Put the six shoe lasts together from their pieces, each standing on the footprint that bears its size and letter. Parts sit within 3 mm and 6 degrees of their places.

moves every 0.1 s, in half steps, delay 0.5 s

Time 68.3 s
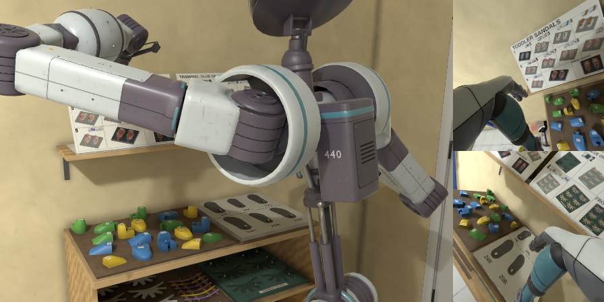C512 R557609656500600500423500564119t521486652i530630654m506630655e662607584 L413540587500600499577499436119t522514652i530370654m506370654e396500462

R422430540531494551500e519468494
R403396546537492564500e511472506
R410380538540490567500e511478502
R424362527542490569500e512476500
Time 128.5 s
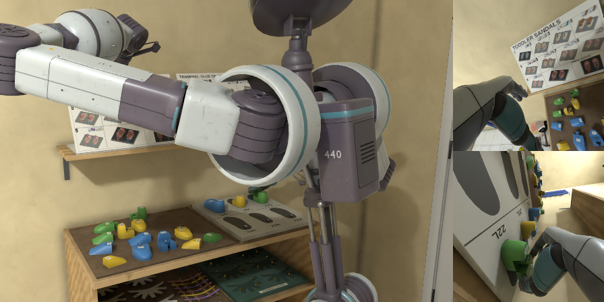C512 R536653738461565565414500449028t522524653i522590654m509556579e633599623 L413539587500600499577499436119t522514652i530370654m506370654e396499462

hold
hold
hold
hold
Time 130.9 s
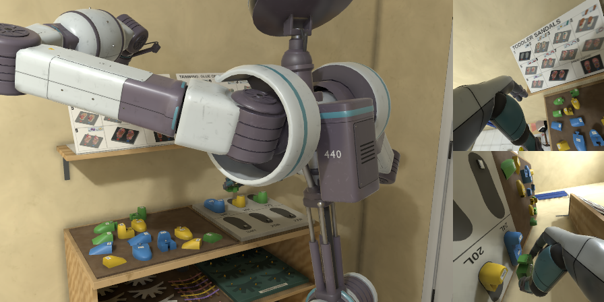C512 R505640709463566565413501450028t522524653i522590654m509556579e637593624 L413539587500600499577499436119t522514652i530370654m506370654e396499462

R420528424
R438544445500500500500
R465572468
R487586484t501525495
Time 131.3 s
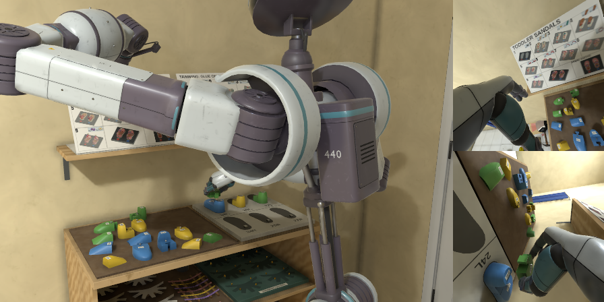C512 R485640690463567565413500450028t522524653i522590654m509556579e628601623 L413539587500600499577499436119t522514652i530370654m506370654e396499462

R499576496
R500552500e494516481
R500528502e495512487
R500516500e498506492
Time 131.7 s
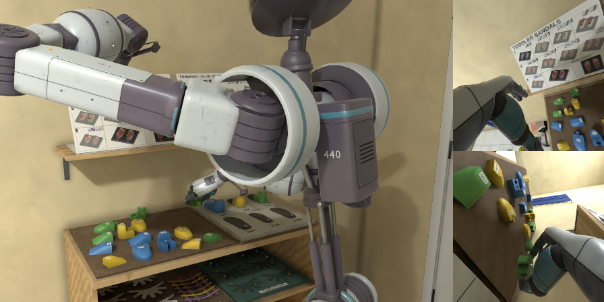C512 R468645675463567564413500450028t522524653i522590654m509556579e615614618 L413539587500600499577499436119t522514652i530370654m506370654e396499462

R502510498e502502498
hold
hold
hold
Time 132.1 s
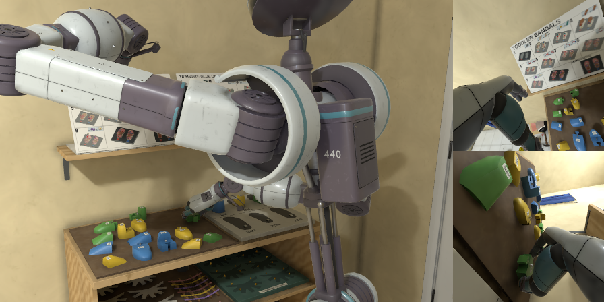C512 R466660673463567564414500450028t522524653i522590654m509556579e613619614 L413539587500600499577499436119t522514652i530370654m506370654e396500462

Rt503519496i503482496
R500506500t501506499i501494499
Rt500499500i500501500
R502504500
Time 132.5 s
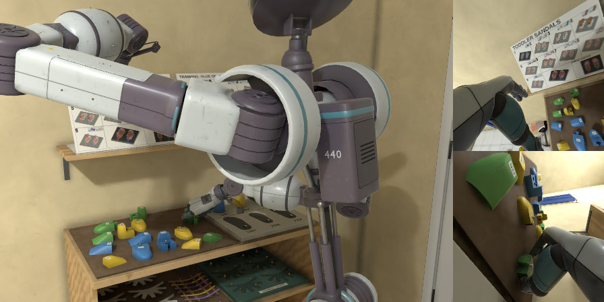C512 R466662673463567564414500450028t520524653i522590654m509556579e612620613 L413539587500600499577499436119t522514652i530370654m506370654e396499462

R500502500t501500500
R500494502500502500500t501500500i500501500
R500474500t501497500i500502500
R500452500t501493500i500506500m500499504
R500432500495500497500t501491500i500509500m500500507
R500430500493498495500t501490500i500511500m500500507
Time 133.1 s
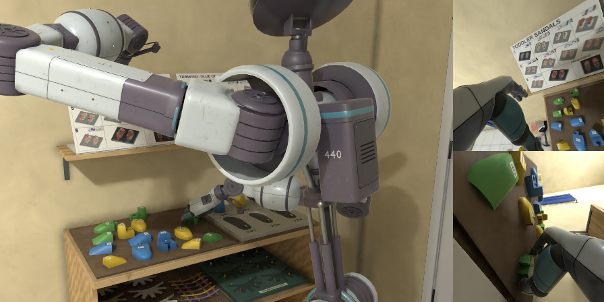C512 R466663673463567564414500450031t520522653i522593655m509556579e612620613 L413540587500600499577499436119t522514652i530370654m506370654e396500462

R501452504489498494500t500490500i500511500m500500508
R501484504486498493500t500490500i500510500m500500507
R501502504489500494500t500492500i500508500m500499506
R500500502495500497500
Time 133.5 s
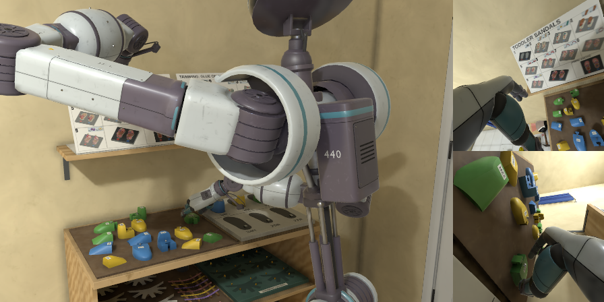C512 R466656673463567565413500451037t521518653i522597655m509555581e613619613 L413539587500600499577499436119t522514652i530370654m506370654e396499462

R500500498
hold
hold
hold
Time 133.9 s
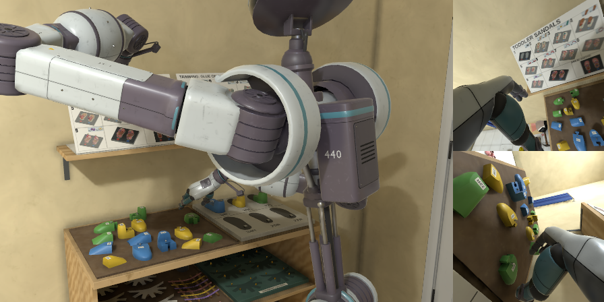C512 R466648673466573559414500450057t521506653i521611655m509555591e612614619 L413540587500600499577499436119t522514652i530370654m506370654e396499462

R500516502500498500500t500504500i500497500
R500532502t500508500i500493500
R500550502502498500500t500511500i500490500
R500554500502498500500t500511500i500490500
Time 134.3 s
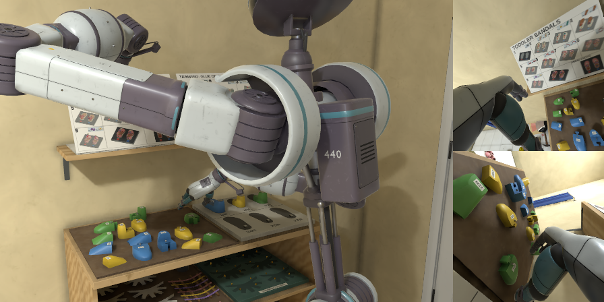C512 R466648673466574558414500450061t521502653i521614655m509554593e611614620 L413539587500600499577499436119t522514652i530370654m506370654e396499462

R502548500t500511500i500490500
R502534500t500510500i500489500
R500516500t500509500i501489500e496508493
R500506500t500509500i501489500e497506495
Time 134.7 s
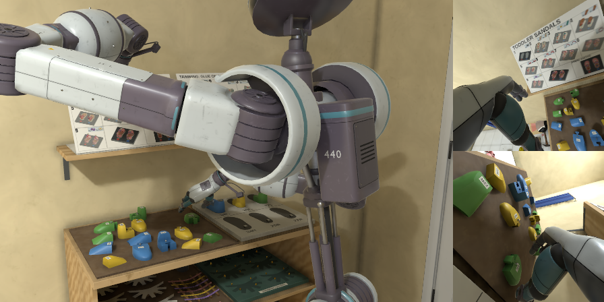C512 R466653674466574558414500449053t522508653i521609655m509554593e611614620 L413540587500600499577499436119t522514652i530370654m506370654e396499462

Rt500508500i501495500e500502498
Rt500505499i500492499m500500499
Rt501514497i502483496m500500496
Rt502522495i503475494
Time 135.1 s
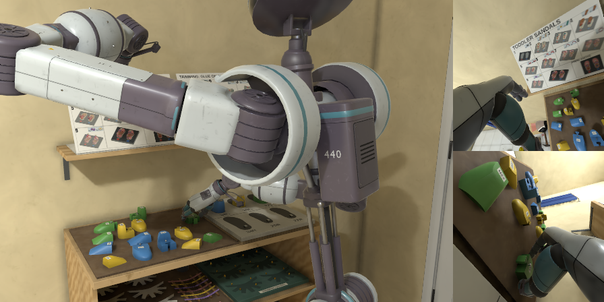C512 R466661674466574558415501448033t522521653i521595655m509554593e611616618 L413539587500600499577499436119t522514652i530370654m506370654e396499462

Ri503477494m500500496
Rt503526494i504475494m500500496
R500490500m500500496
R500470500m500500496
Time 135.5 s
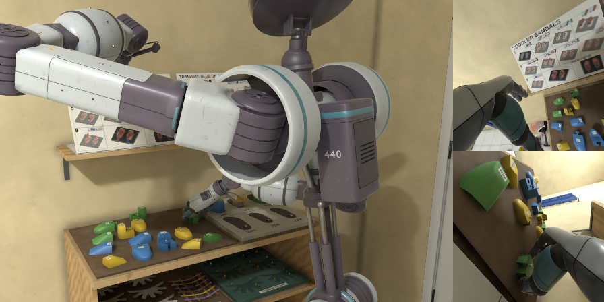C512 R467661674466574558414501448028t521524654i522592655m509554593e611617617 L413539587500600499577499436119t522514652i530370654m506370654e396499462

R501446504
R505426505m500500496
R520426518e519470523
R542440537m500500497e533462524
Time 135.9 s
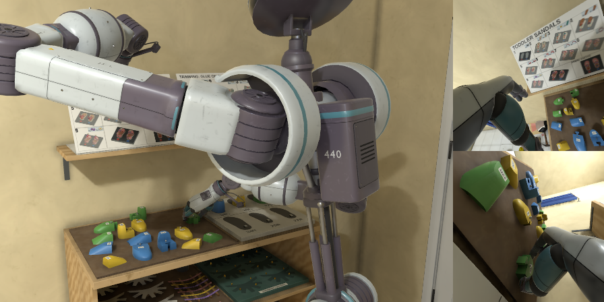C512 R467661674466574558414501448027t521524653i522590654m509554587e611617617 L413540587500600499577499436119t522514652i530370654m506370654e396499462

R565462560500498500500m500501498e549454523
R581480578
R591494586
R595500589
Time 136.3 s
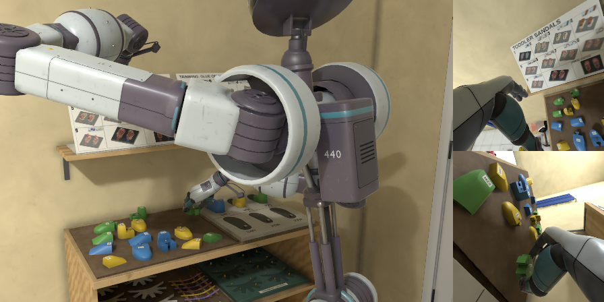C512 R467650674466574558414501448027t522524653i522590654m509554582e612614620 L413539587500600499577499436119t522514652i530370654m506370654e396499462

R595502587
R593498588e537470503
R593500588500500500500e528480498
R593502588e520482500
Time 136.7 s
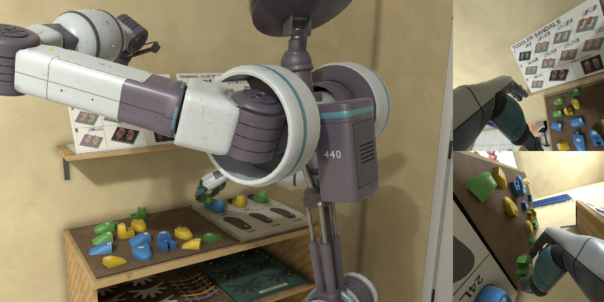C512 R481643687465574558415501448028t522524653i522590654m509555580e621605625 L413539587500600499577499436119t522514652i530370654m506370654e396500462

R593500590500500500500
R593502588
R592504586
R590504584
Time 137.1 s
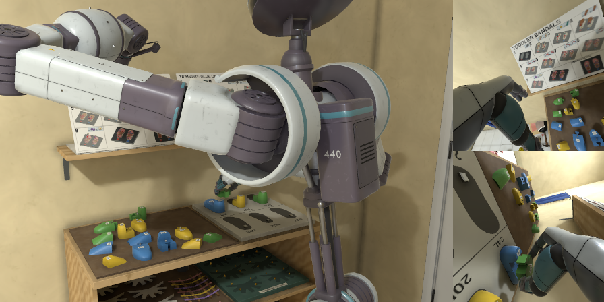C512 R500643705465574557415500447028t522524653i522590654m509555579e631596626 L413540587500600499577499436119t522514652i530370654m506370654e396500462

R578508576
R561516559
R538524537e487500509
R517530515e490504502
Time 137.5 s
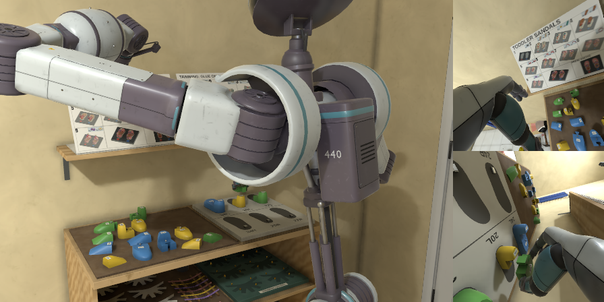C512 R520643723464574557416500446028t522524653i522590654m509555579e634593626 L413540587500600499577499436119t522514652i530370654m506370654e396499462

R505528503e493508497
R500516500e495508497
R500510500e498504500
R500504500e500502500
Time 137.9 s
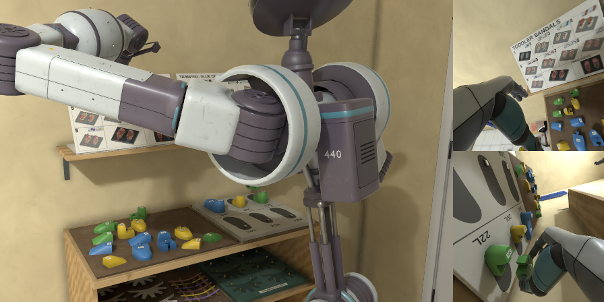C512 R534645736463574557416499446028t522524653i522590654m509555579e631593628 L413539587500600499577499436119t522514652i530370654m506370654e396499462

R500500500
hold
hold
hold
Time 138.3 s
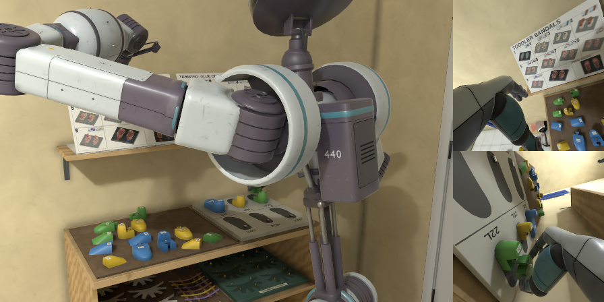C512 R536650738464574557415500447028t522524653i522590654m509555579e629594628 L413540587500600499577499436119t522514652i530370654m506370654e396499462

hold
R500502498
R499504496502500502500
R499506496
R500506498
